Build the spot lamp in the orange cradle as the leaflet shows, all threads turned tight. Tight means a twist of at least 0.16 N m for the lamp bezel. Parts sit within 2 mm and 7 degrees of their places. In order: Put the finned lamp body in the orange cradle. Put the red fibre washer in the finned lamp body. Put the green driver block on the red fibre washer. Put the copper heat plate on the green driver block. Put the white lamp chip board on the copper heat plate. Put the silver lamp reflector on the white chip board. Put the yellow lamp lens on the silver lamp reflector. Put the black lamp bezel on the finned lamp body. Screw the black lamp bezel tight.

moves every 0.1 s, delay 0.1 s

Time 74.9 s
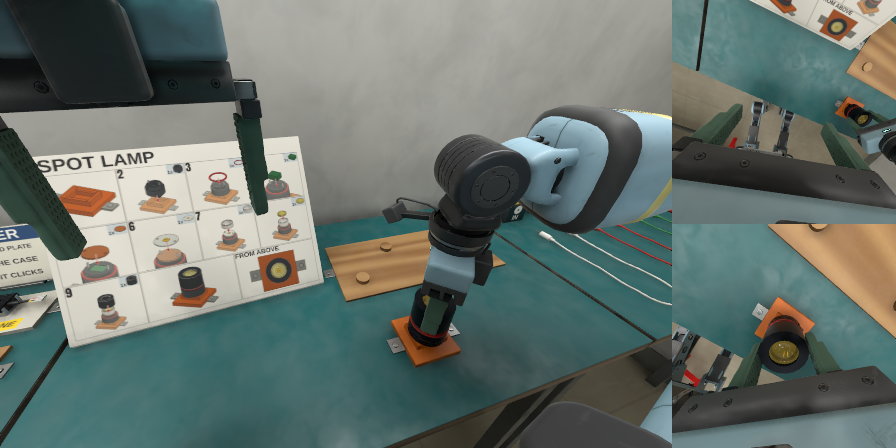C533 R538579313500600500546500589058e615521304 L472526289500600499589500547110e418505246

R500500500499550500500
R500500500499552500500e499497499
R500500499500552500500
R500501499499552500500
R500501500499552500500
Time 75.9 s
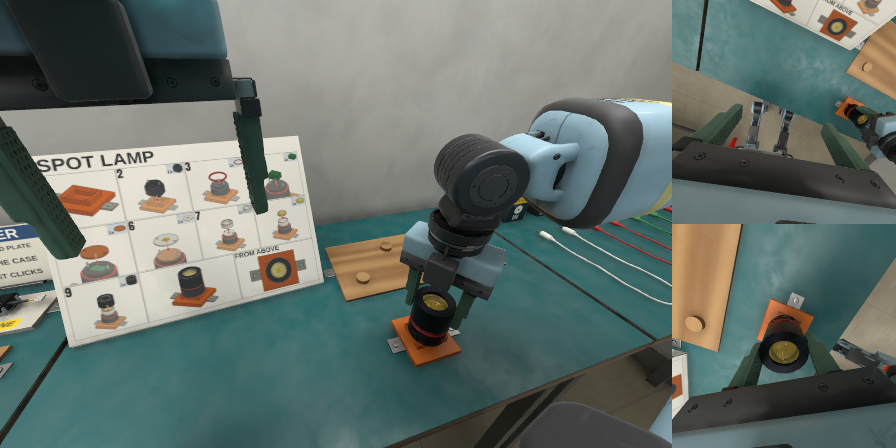C533 R538578313500600500571500430057e614515302 L472526289500600499589500547110e418505246

R500501499500552500500
R500501499500552500500
R500501500499552500500e500496498
R500501500499552501500
R500501500499552501500
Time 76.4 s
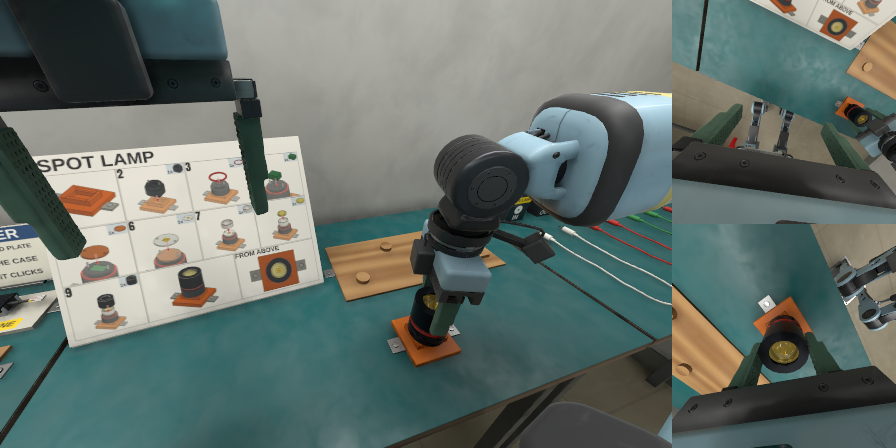C533 R538578313500600500481500402057e613511301 L472526289500600499589500547110e418505246

R500501499499552500500
R500501499499552500500
R500501499500552500500e499493497
R500501499500552500500
R500501500499552501500
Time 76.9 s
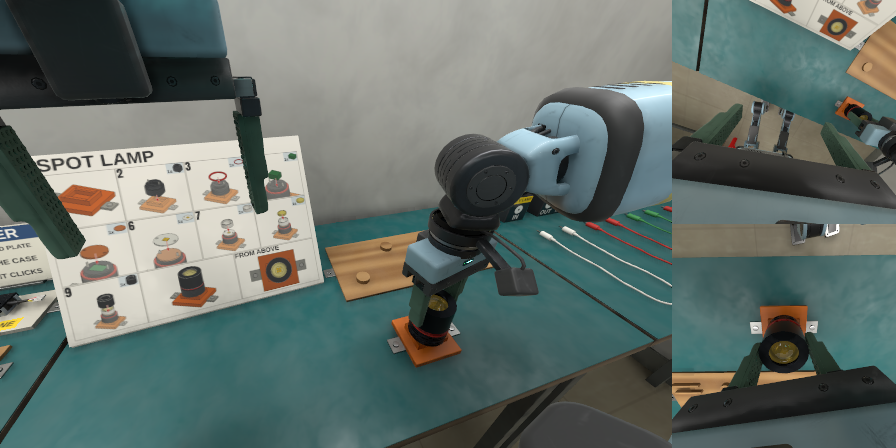C533 R538578313500600500408501462057e612507299 L472525289500600499589500546110e418505246

R500501500499552501500
R500501500499552500500
R500501499499552500500e496490495
R500501499500552500500
R500501499500552500500
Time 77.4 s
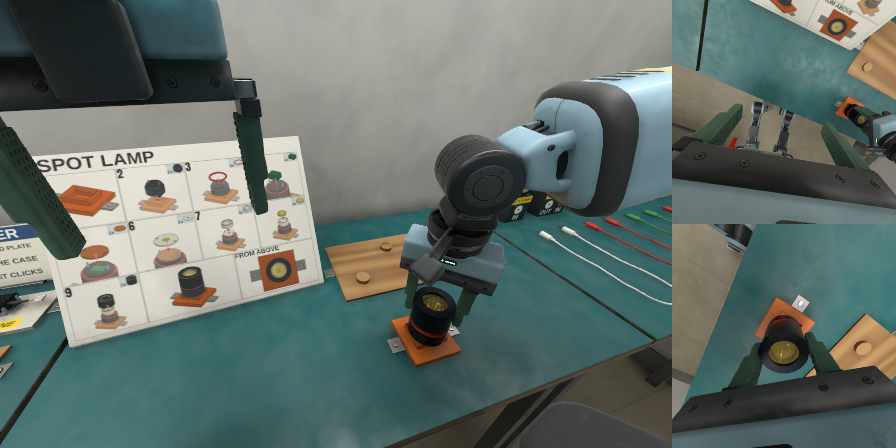C533 R538579313500600500417500556057e610501296 L472526289500600499589500547110e418505246

R500501500500548500500
R500501500500530500500
hold
hold
R500501500500500500500
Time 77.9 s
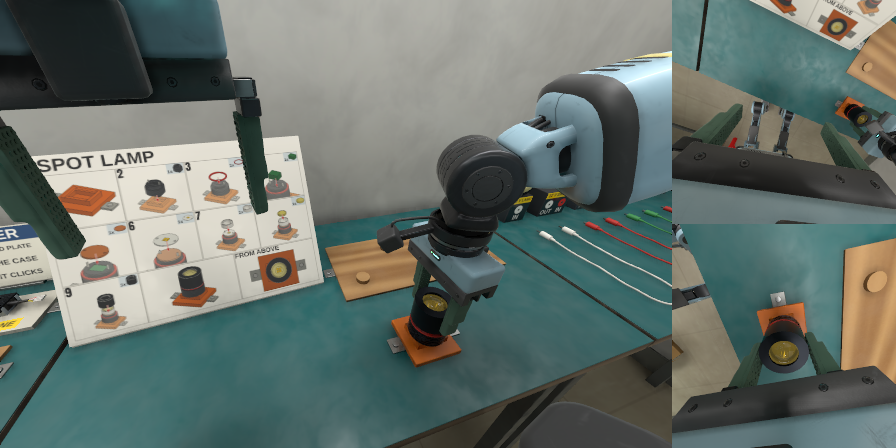C533 R538579313500600500468500595057e607495293 L472525289500600499589500547110e418505246

hold
R500501500500500500511
hold
R500500500500499500500
hold
R500500500500496500500
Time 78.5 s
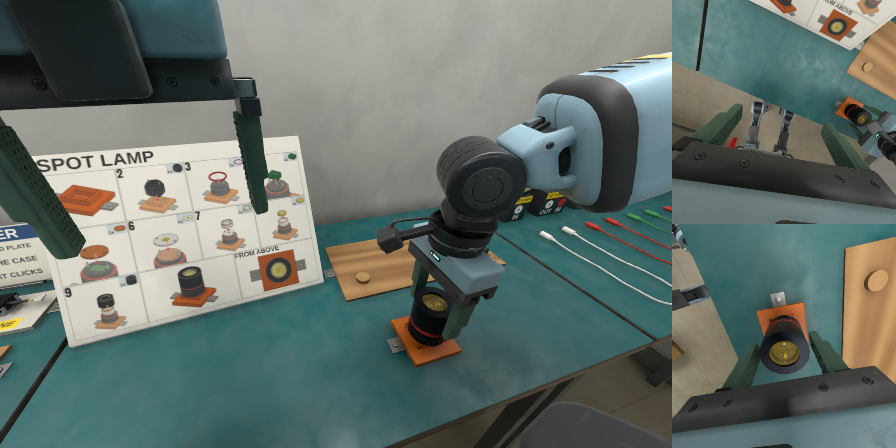C533 R538579313500600500469500595068e607495293 L472525289500600499589500547110e418505246

R500500500500477500500
R500500500500457500500
R500500501500449500500
R500500501500448500500
R500500500500447500500
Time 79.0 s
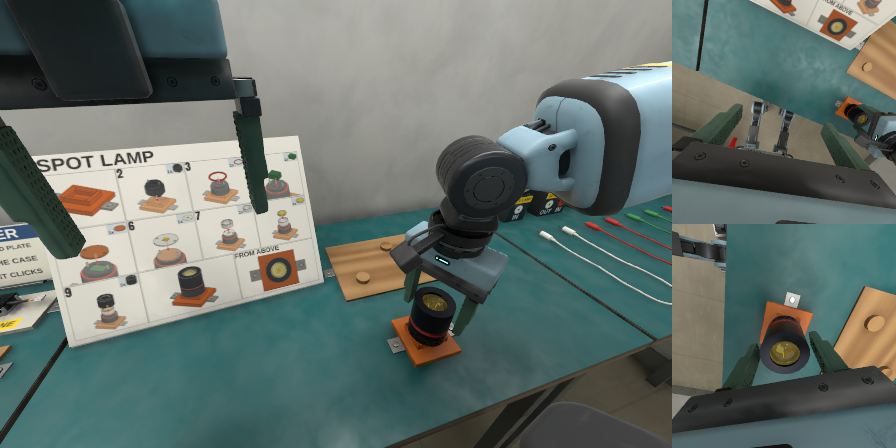C533 R538579313500600500425500566068e610500295 L472525289500600499589500547110e418505246

R500500499500447500500
R500500500500447500500e506515507
R500500500500447500500
R500500500500447500500
R500500500501447500500
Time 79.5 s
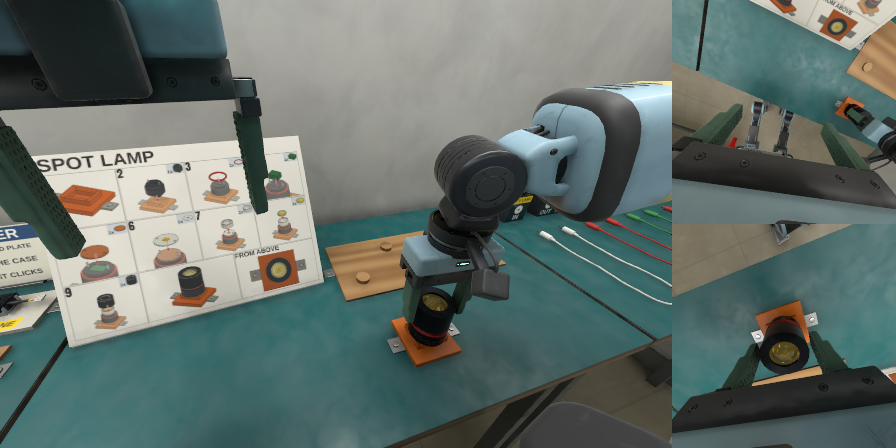C533 R538579313500600500404500472068e612507299 L472525289500600499589500547110e418505246

R500500500501446501500
R500500500500446500500
R500500500500447500500
R499500500500447500500
R500500500500447500500
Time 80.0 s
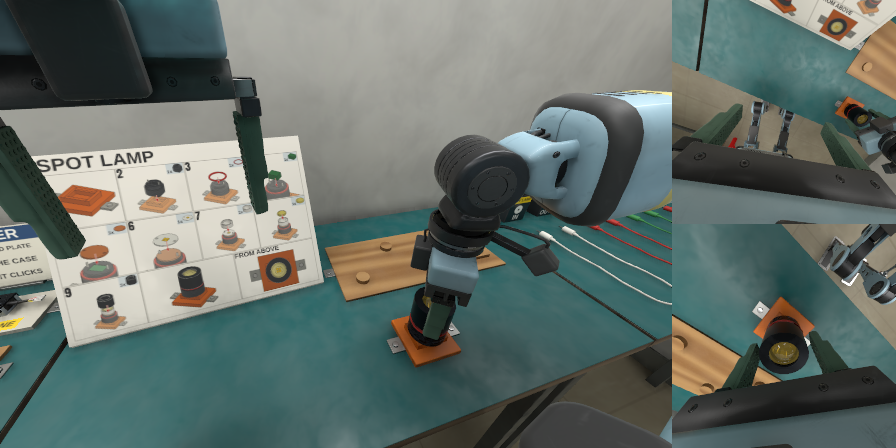C533 R538579313500600500473500404068e614511300 L472525289500600499589500547110e418505246

R500500500501447500500e502509504
R500500500501447500500
R500500500500447500500
R500500500500447500500
R500500500500447500500
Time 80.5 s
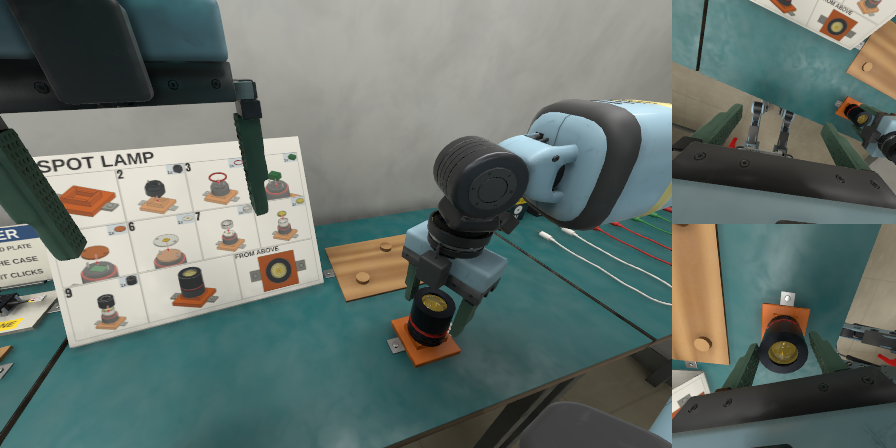C533 R538579313500600500567500426068e614515302 L472526289500600499589500546110e418505246

R500500500501447500500
R500500500501447500500e501508503
R500501500500447500500
R500500501500447500500
R500500500500447500500
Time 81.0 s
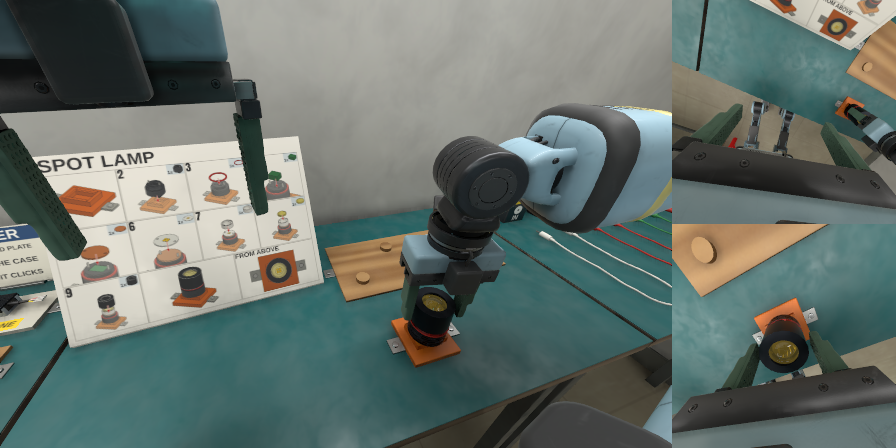C533 R538579313500600500599500517068e615519304 L472526289500600499589500547110e418505246

R500500500500451500500
R500500500500469500500
hold
hold
R500500500500500501484
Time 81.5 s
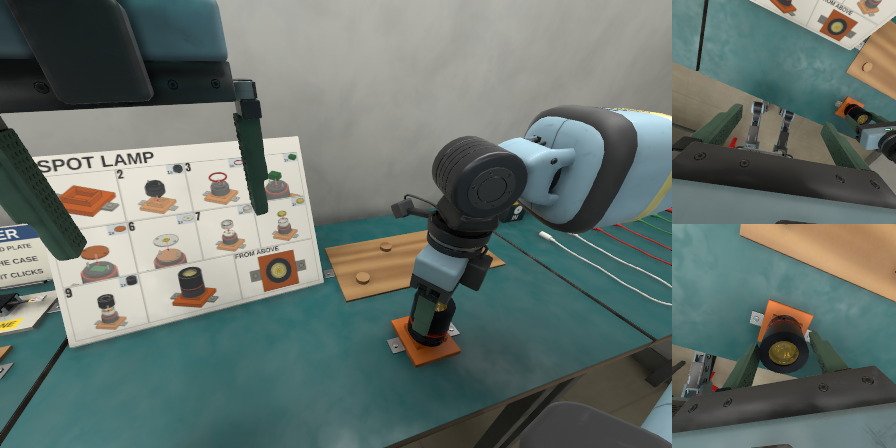C533 R538579313500600500566500575068e615520304 L472526289500600499589500547110e418505246

hold
R500500500500500500500
R500500500500500500491
R500500500500504500500
R500500500500521500500e498502501
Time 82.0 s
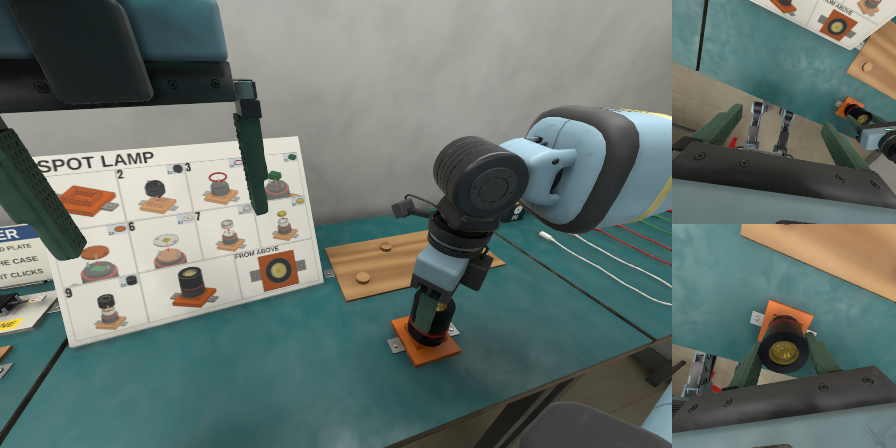C533 R538579313500600500566500575057e615520304 L472526289500600499589500547110e418505246

R500500500500540499500
R500500500500549500500
R500500500500551500500
R500500500499551500500
R500500500499551500500
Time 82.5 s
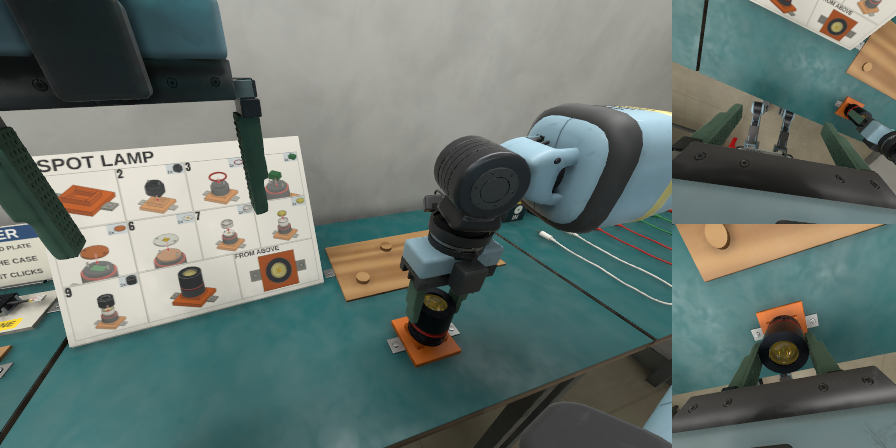C533 R538579313500600500599500515057e615518303 L472526289500600499589500547110e418505246

R500500500499551500500e499497499
R500500500499551500500
R500500500499551500500
R500500499500551500500
R500500499500551500500e499497499
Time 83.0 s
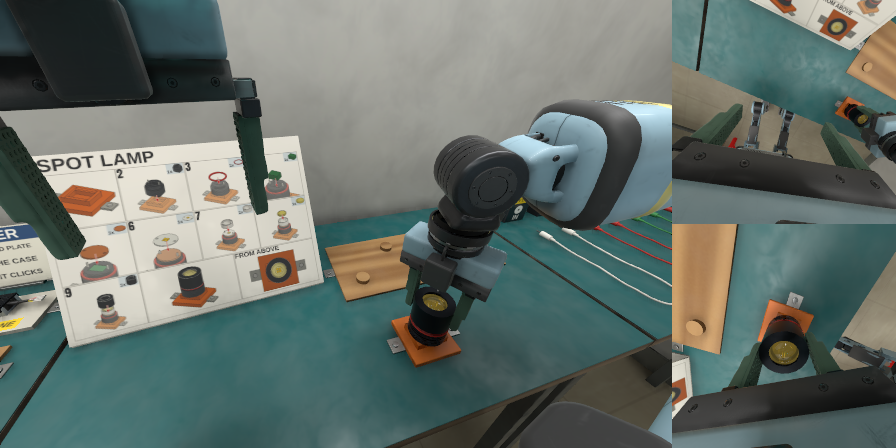C533 R538579313500600500568500427057e614515302 L472526289500600499589500547110e418505246

R500500499499551500500
R500500500499551500500
R500500500499551500500
R500500499499551500500
R500500499499551501500
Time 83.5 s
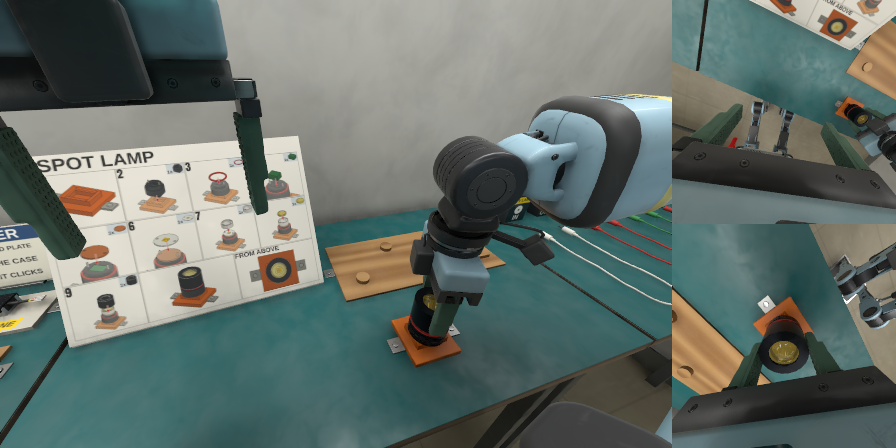C533 R538579313500600500479500402057e613512301 L472526289500600499589500546110e418505246

R500500499499551501500e500495497
R500500499499551500500
R500501499499551500500
R500501499499551500500
R500501499500551500500e498493496
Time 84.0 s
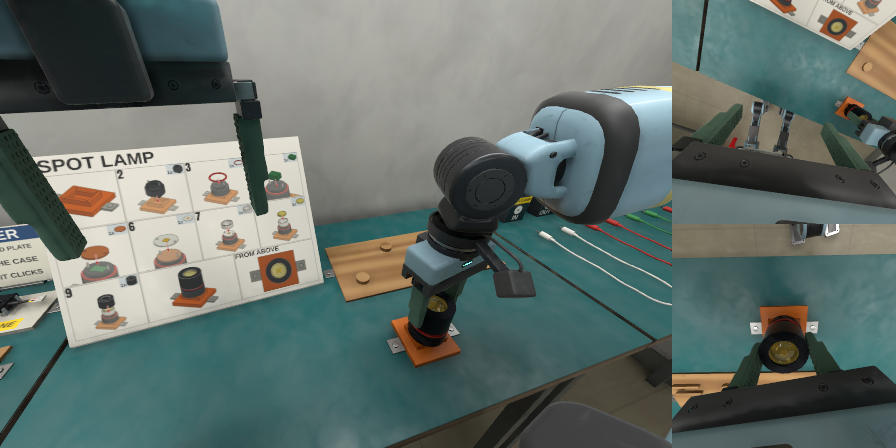C533 R538579313500600500408500462057e612507299 L472526289500600499589500546110e418505246

R500501500500551500500
R500501500499550501500
R500500500499550501500
R500501500500551500500
R500501500500551500500
